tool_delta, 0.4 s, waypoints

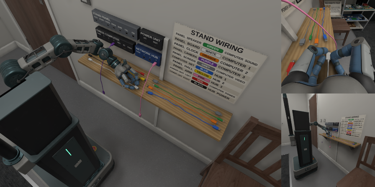R -32 894 752, 69 48 -53, -70 62 -35, 20, tips 0 -13 158, 21 0 124, 0 25 157, -25 0 157. Base. Camera 1693, 0 80 61, 100 0 0

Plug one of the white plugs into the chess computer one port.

R496504503500500500508t500500500i500500500m500509503r491500503 B500500500
